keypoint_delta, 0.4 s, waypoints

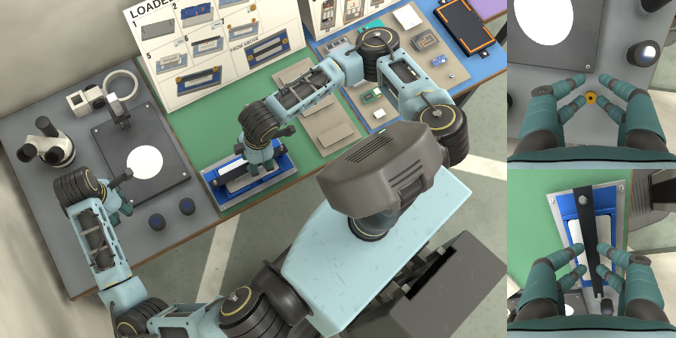R 14 1280 481, -3 100 1, 36 2 -93, 16, tips 18 -17 130, 19 15 130, -19 15 130, -19 -15 130. L -306 1284 368, 15 98 11, 59 0 -81, 17, tips 19 17 130, 19 -16 129, -19 -16 130, -19 15 130. Base. Camera 2151, 1 94 34, 100 -1 0

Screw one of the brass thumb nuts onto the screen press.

R534481524494500508450497493t500498502i500504502m500505501r500496501 L488519492462505466465505479t500502501i500497501m500497501r500504501 B500500500
